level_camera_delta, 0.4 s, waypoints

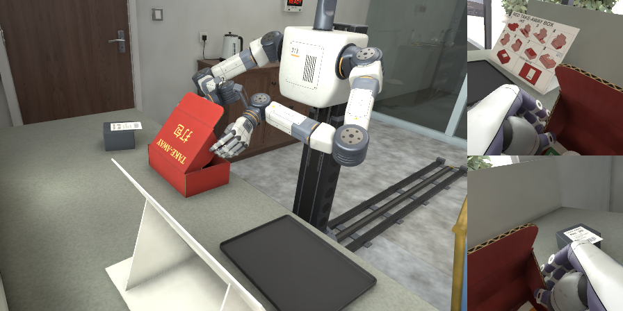R -167 426 1099, -35 63 -69, -93 -14 34, 4, tips 14 37 124, 22 62 128, 4 51 125, -12 48 121, -28 49 109. L -31 430 928, -76 62 -19, -14 14 98, 4, tips 14 -38 125, 22 -62 128, 4 -52 124, -12 -51 121, -27 -49 109. Base. Camera 1366, 3 44 90, 100 -6 0

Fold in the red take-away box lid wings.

R507525505498492506496t500508498i499483495m500498499r500500501 L506526506495509504497t499491497i498518494m500501499r500499500l500500500 B500500500
